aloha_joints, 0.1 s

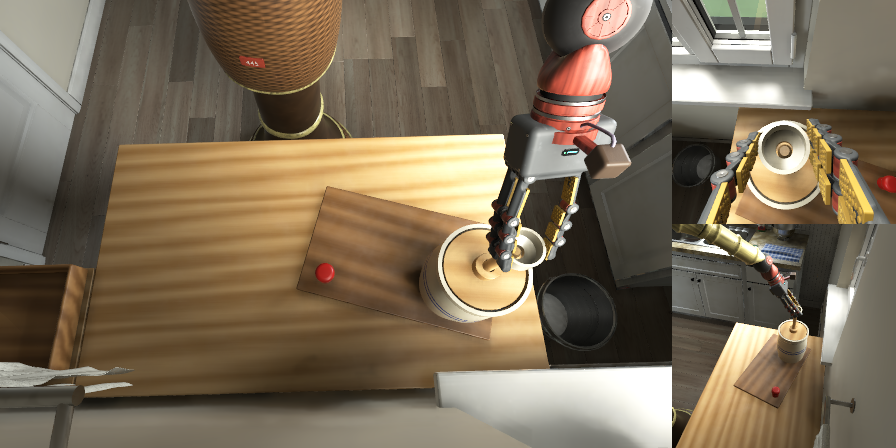R joints -47 40 1 88 -45 26 -112, 650 543 349, 57 16 -81, 28 -96 0, 53. Torso joints 410. Camera 815 314 828, -31 -6 -95, -16 99 -1
[-0.822, 0.696, 0.019, 1.532, -0.786, 0.448, -1.955, 0.41, 0.410]

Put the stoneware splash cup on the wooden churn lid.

[-0.822, 0.704, 0.035, 1.532, -0.823, 0.431, -1.913, 0.34, 0.410]
